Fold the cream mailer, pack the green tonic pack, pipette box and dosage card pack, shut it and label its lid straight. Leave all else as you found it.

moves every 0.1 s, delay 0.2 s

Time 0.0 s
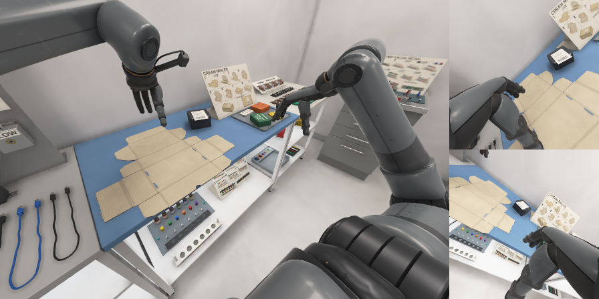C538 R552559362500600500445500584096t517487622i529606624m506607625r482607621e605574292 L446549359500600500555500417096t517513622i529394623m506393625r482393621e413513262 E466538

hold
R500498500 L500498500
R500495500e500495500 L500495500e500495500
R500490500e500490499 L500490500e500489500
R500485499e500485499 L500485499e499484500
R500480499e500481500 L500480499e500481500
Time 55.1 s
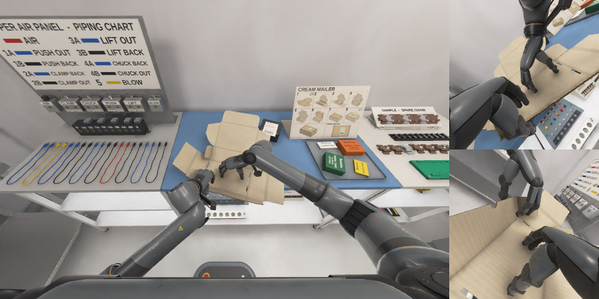C548 R506657349498600498402498520082t517498625i528596625m506597625r483597621e587601279 L480648330505599516473517405037t517483624i525432625m506426625r485429621e411618234 E500549

L500500505t500495500i500505500m500505500r500504500
Rt500498499 L501500504t499500500i500505500m500505500r500504500
Rt500498499 L501500504501500499500i500505500m500505500r500504500
Rt500498499 L501501504t500501500i499505500m500505500r500504500
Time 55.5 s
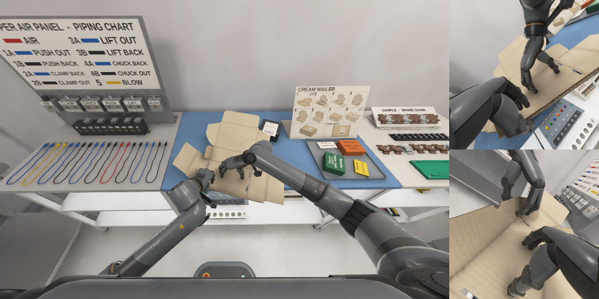C548 R506657349498600498402498520083t517498624i528596625m506597625r483597621e587601279 L480648331504599516473517405026t517478624i525438625m506433625r486435621e411618235 E500549

L500501503500500500500i499506500m500505500r500504500
Li499506500m500505500r500504500
Li500505500m500505500r500504500
Rm500504501 Lm500505500r500504500
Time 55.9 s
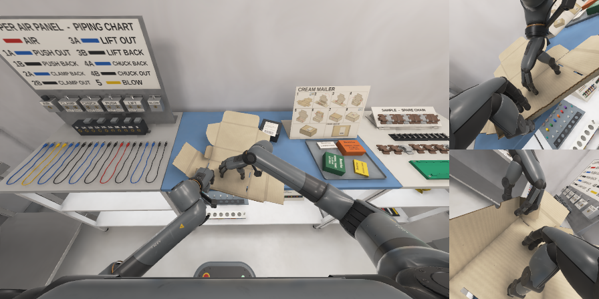C548 R506657349497600498402498520083t517497623i528596625m506597625r483597621e587601279 L481648332505598517473518405020t517480624i524446625m506440625r486440621e412618235 E500549

Lm500505500r500504500
Lm500505500r500504500
Lt500492499i500503499m500500499r501507500
Rt500498500 Lt501484497i499507497m500501498r501507500
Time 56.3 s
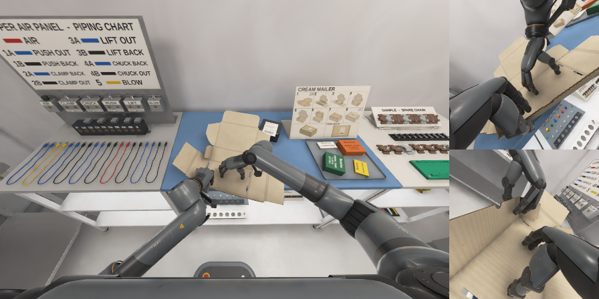C548 R506657349497600498402498520083t517497623i528596625m506597625r483597621e587601279 L481648332505598517473518406016t517480624i524449625m506445625r487444621e412618235 E500549

Lt502475494i499512495m500503498
Lt503473490i499514493m500506497
Lt502478492
Lt503478492i499517492m500505498r500504498
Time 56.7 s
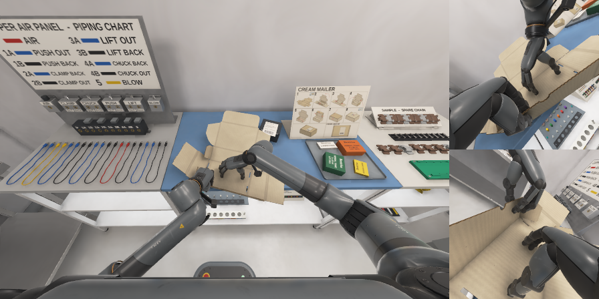C548 R506657349497600498402498520083t517497623i528596625m506597625r483597621e587601279 L481648332505598517473518406001t517468622i523453624m506448623r487451621e412618235 E500549

Lt503478492i499518491r500505498
R502512497 Lt503477491m500505499
R502499497 Lt503476491m500504499
R504484496
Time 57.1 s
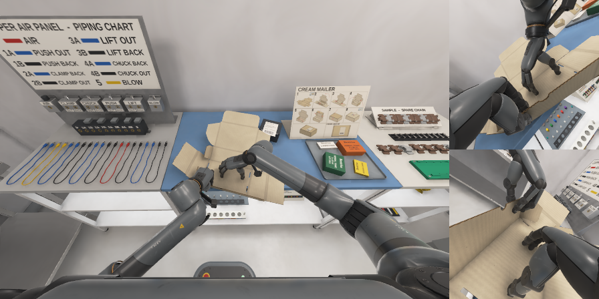C548 R506657349497600498402498520083t517497624i528596625m506597625r483597621e587601279 L481648332505598517473518406000t517467622i523453624m506452622r487452621e412618235 E500549

R516481491499502500500t500501500m500500501
R533488482501504501500m500497499
R544495476501505502500m500496499 L500502497500499501500
R545496476501506503500 L502502495500497501500
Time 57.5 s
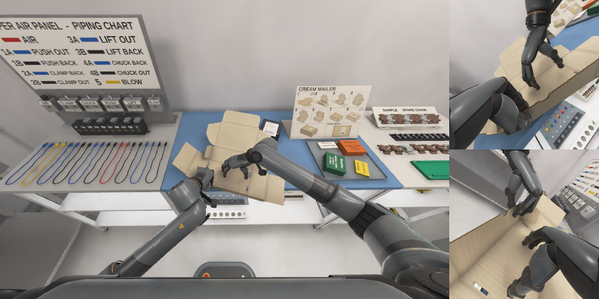C548 R512652345498600497403498522086t517496623i528596625m506600626r483597621e591599276 L481648331506598517473518406000t517467622i523454623m506453622r487453621e412618234 E500549

R545497476501506502500 L503502493499494500500
R543497477501505502500 L504502490499492500500
R543497477501505502500 L504502488500492500500
R544497476501506502500 L505501488500492500500
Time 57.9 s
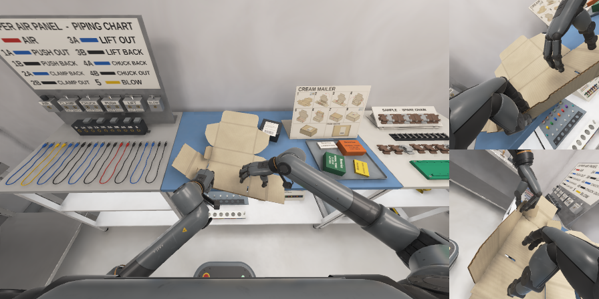C548 R533650333493600500405494531083t517497623i528596625m506597625r483597621e609593254 L482648328504598517480517404000t517468623i523454623m506452622r487452621e415619231 E500549

R544497477501506502500 L505501489500492500500
R544497477501505502500 L505501490500491500500
R542498477501505501500 L505501490499492500500
R541499476501506501500 L505501490499492500500
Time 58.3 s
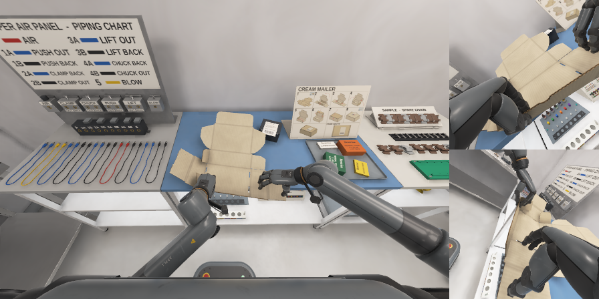C548 R550648324490599503408490538083t517497623i528596625m506597625r483597621e617584241 L483648324502598518490518402000t516468623i523454623m506452622r487452621e419620227 E500549

R539503472501506502500 L503501492499493500500
R535508466501505502500 L502501495500496500500
R528512464501505502500 L501501498500498500500
R522513466501505502500 L500501499
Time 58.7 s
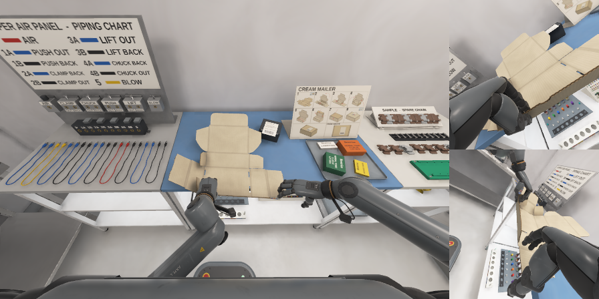C548 R568649312487599506412486546083t517497623i528596625m506597625r483597621e621571225 L485648321500598518501518402000t516468623i523454623m506452622r487452621e425621223 E500549

R513509478
hold
R501501500499500499500
R500501501
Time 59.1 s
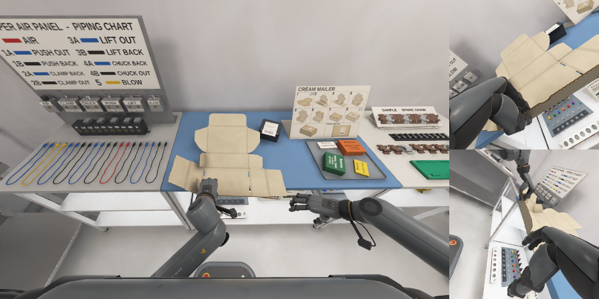C548 R576653301485599509415483550083t517497623i528596625m506597625r483597621e619568210 L486648320500598518502518402000t516468623i523454623m506452622r487452621e425621223 E500549

hold
hold
hold
R499500500 Lt505475490i499516492m500504498r500505498
R498500500
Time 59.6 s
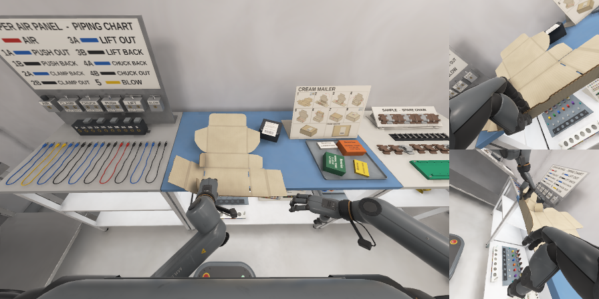C548 R576653301486599508415484551083t517497623i528596625m506597625r483597621e619567210 L486648320500598518502518402000t516468623i523454623m506452622r487452621e425621223 E500549

hold
hold
hold
L501500502t502486496i499509496m500502499r500503499
L502499503t500499500i500501500m500501500r500501500
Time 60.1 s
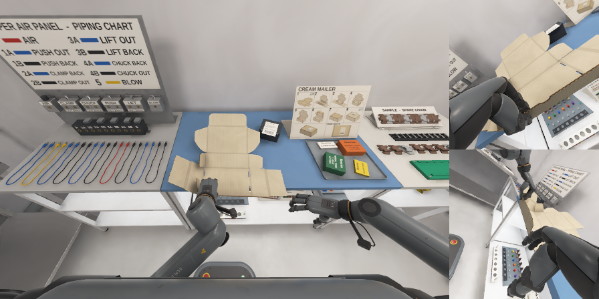C548 R575653301486599508415484551083t517497623i528596625m506597625r483597621e619567210 L486648320500598518502518402000t517468623i523454623m506452622r487452621e425621223 E500549

Lt500501500i500499500m500499500r500499500
L501500501t500501500i500498501m500498500r500498500
L501500501t500500499i500496501m500497500r500497500
Lt501501499i500495501m500496500r500496500
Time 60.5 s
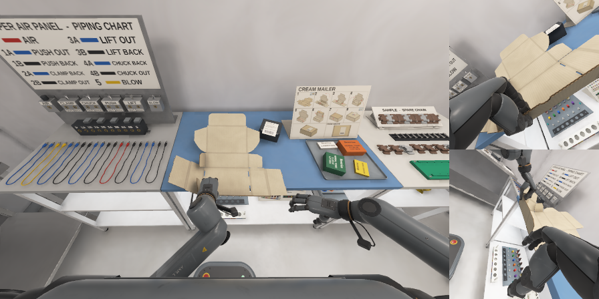C548 R575653301486599508415484551083t517497623i528596625m506597625r483597621e619567210 L486648321500598518502518402001t516471623i523455623m506452622r487452621e426621224 E500549

Lt501506500i501485501m500488501r499491500
Lt501513500i502474500m500483502r498479501
L500499499t500516501i502475500m500480502r498477501
L500498498t500516500i502482500m500481501r498479499
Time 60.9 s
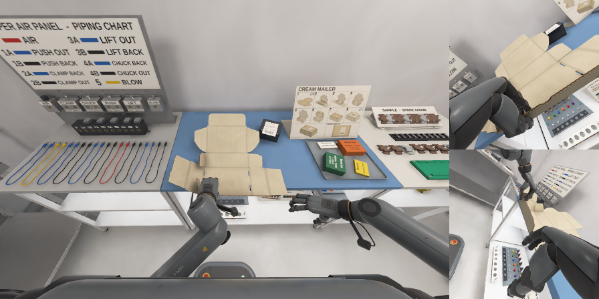C548 R575653301486599508415484551083t517497623i528596625m506597625r483597621e619567210 L486648321500598518502518402014t517475623i524446625m506443623r487444621e426621224 E500549

Lt500516500i502482500m500481500r499488499
Lt500516500i502481500m500481500r499484499
Lt500514500i502483500m500481500r498483500
Lt500513499i501485501m500482500r498480500
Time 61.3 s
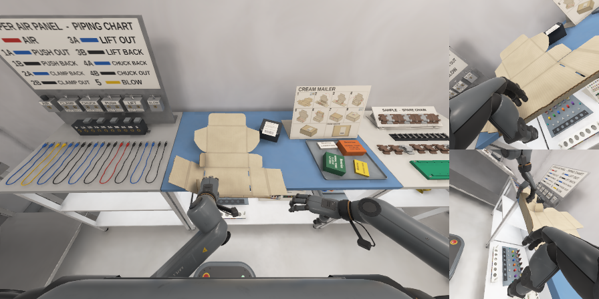C548 R575653301486599508415484551083t517497623i528596625m506597625r483597621e619567210 L486647320500598518502518402061t517496623i527418625m506418624r484419621e426621223 E500549

Lt500510499i501488500m500485500r498483500
Li501493499
Li501495498
Rt502501501i500501500
